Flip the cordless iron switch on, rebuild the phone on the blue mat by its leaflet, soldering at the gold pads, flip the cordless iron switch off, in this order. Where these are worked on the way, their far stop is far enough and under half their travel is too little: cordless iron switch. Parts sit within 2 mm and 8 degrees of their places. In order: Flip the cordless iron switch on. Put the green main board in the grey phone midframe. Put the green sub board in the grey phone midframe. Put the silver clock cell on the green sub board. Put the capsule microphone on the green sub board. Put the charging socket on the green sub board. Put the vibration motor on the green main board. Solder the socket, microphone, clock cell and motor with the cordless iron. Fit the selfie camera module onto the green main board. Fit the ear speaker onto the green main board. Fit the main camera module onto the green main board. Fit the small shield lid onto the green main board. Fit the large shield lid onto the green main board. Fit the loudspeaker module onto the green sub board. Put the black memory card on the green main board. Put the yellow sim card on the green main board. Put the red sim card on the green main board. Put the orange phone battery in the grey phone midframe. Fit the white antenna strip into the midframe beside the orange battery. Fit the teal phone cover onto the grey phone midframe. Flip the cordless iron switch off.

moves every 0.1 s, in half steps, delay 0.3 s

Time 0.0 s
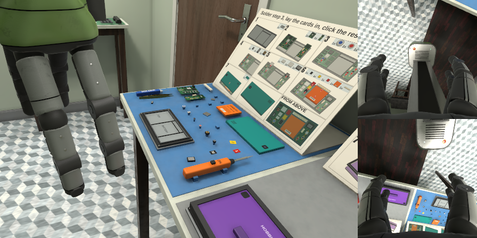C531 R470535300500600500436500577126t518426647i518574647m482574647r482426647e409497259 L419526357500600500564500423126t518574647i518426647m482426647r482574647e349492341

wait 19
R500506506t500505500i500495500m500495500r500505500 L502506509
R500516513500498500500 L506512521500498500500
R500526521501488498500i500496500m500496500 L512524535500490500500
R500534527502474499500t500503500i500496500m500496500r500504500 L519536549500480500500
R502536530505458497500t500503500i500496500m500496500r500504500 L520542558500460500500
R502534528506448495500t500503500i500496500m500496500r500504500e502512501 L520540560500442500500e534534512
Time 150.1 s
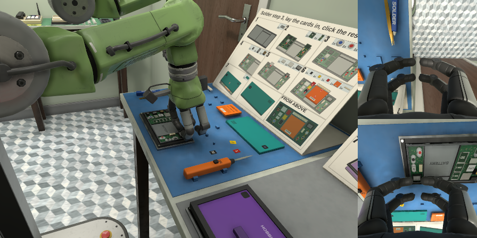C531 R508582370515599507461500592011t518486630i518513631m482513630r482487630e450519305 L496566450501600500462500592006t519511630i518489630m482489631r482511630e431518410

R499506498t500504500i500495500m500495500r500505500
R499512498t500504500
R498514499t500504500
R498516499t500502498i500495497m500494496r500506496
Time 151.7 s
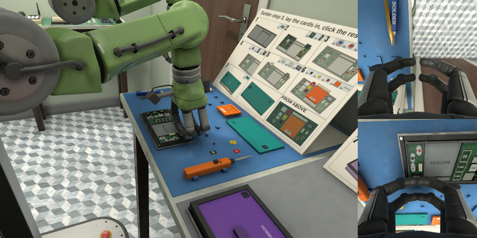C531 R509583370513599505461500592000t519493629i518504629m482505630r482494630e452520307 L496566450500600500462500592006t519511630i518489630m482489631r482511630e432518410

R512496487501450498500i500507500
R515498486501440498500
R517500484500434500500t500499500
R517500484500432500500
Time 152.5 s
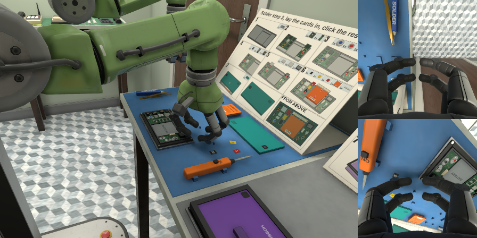C531 R514581365507599513412500548018t519483631i518517630m482517631r482483631e451518307 L496566450501600500462500592006t519511630i518489630m482489631r482511630e432518410

R515500486500434500500
R515500486502434501500
R512500489502444499500
R511498491501456498500
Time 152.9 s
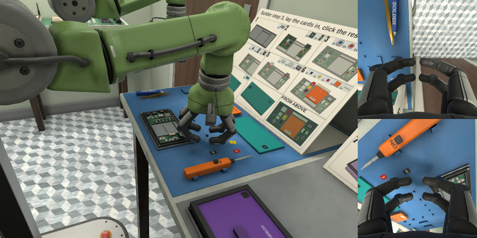C531 R517581362500599516400500502018t519483631i518517630m482517631r482483631e453517309 L496565450501600500462500592006t519511630i518489630m482489631r482511630e431518410

R506502493500472500500
R504504495500484500500
hold
R501500498
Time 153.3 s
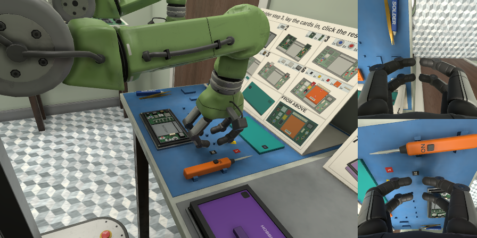C531 R520581360494598516406500465018t519483631i518517630m482517631r482483631e456516311 L496566450501600500462500592006t519511630i518489630m482489631r482511630e432518410

hold
R498500499
hold
R498506499500498500500
R498512499
R498516499
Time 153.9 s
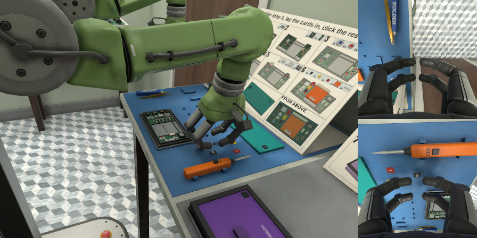C531 R520582360493598516408500461018t519483631i518517630m482517631r482483631e457516312 L496566450501600500462500592006t519511630i518489630m482489631r482511630e431518410

R498518499
R498514499
R498508499
R498504499
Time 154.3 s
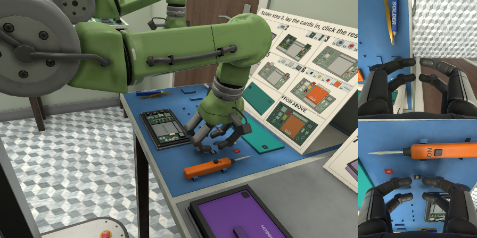C531 R520585360493598516408500460018t519483631i518517630m482517631r482483631e458516312 L496566450501600500462500592006t519511630i518489630m482489631r482511630e431518410

hold
hold
Rt500503500i500498500m500497499r500503499
Rt500505500i500495500m500495499r500505499
Rt500505500m500495500r500505500
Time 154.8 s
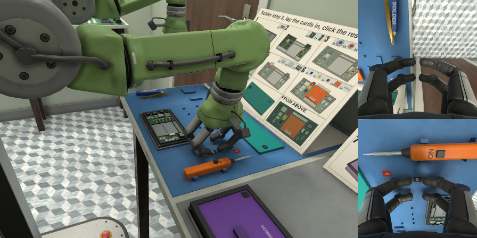C531 R520586360493599516408500460018t519483630i518517630m482517631r482483631e458517312 L496566450501600500462500592006t519511630i518489630m482489631r482511630e431518410

Rt500504500i500496500m500495500r500505500
Ri500496500m500496500r500505500
Rt500498500i500500501m500495500r500505500
Rm500495500r500505500
Ri500501500m500495500r500505500
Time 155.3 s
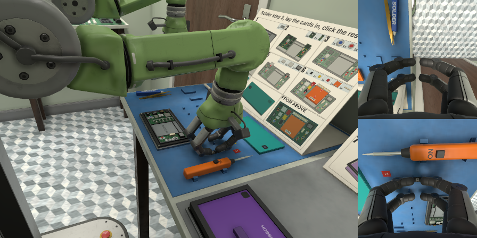C531 R520586360493599516408500460010t519488630i518513630m482512630r482488631e458517312 L496566450501600500462500592006t519511630i518489630m482489631r482511630e432518410

R500502500t500501500i500499499m500499499r500501499
Rt500504499i500495498m500497497r500503497
Rt500504499i500494498m500496497r500504497
hold
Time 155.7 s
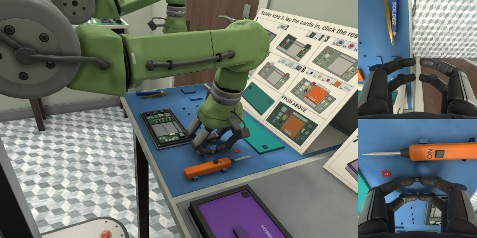C531 R520586360493599516408500460010t519486630i518513630m482507631r482493631e458517312 L496566450501600500462500592006t519511630i518489630m482489631r482511630e432518410

hold
R499496498
R496488501
R486478511m500497499
R470472522t500502498i500496498m500499499r500502499
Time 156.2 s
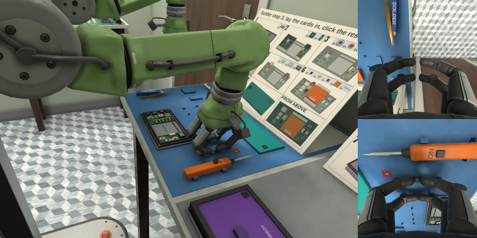C531 R520586360493599516408500460009t519487630i518513630m482506629r482494630e458517312 L496566450501600500462500592006t519511630i518489630m482489631r482511630e432518410

R447476536
R431484550
R420490558t500503499
R418494559
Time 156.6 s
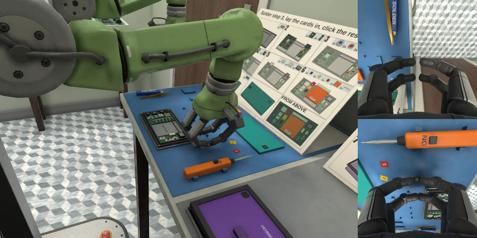C531 R516582363493599516408500460009t519487630i518512630m482507630r482494630e456516311 L496566450500600500462500592006t519511630i518489630m482489631r482511630e432518410

R417498561m500497499
R420500559502502501500i500495498r500503499
R430500552t500504498i500494497m500495498r500504498
R444500542
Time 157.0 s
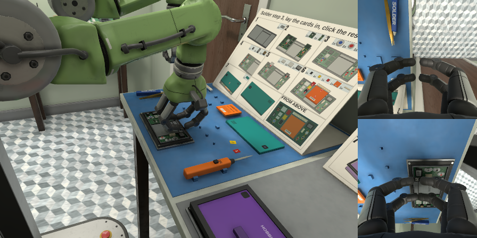C531 R500580376494599515408500460009t519487631i518512630m482507630r482494630e453516308 L496566450501600500462500592006t519511630i518489630m482489631r482511630e432518410

R465506525501500502500t500505498
R484512512
R495508503t500503498i500495498m500497499r500503499
Ri500496498m500498499r500502499
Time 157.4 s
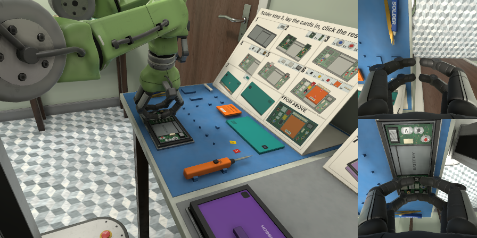C531 R487580385494599516408501461009t519487631i518512631m482506630r482494630e453517308 L496566450500600500462500592006t519511630i518489630m482489631r482511630e432518410

hold
hold
R498502499
R500504500
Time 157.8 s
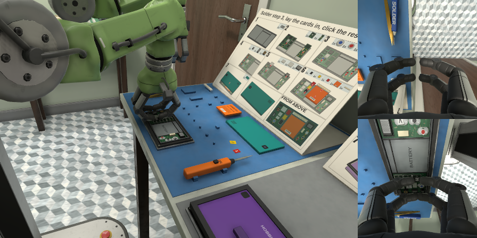C531 R485582387493599516408500461009t519487631i518512631m482507630r482494630e453517309 L496566450501600500462500592006t519511630i518489630m482489631r482511630e432518410

R501504498
R499504498
R499504498
R498504499t500502499i500497499m500498499r500502499
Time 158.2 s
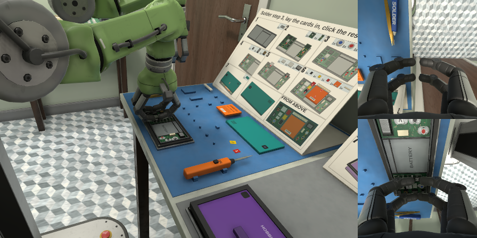C531 R485583387493598516408500461009t519487631i518512631m482507630r482494630e453517309 L496566450501600500462500592006t519511630i518489630m482489631r482511630e432518410

Rt500501500i500499500m500499500r500501500
Rt500499500i500501500m500501500r500499500
Rt500498500
Rt500497500i500503500m500502500r500498500
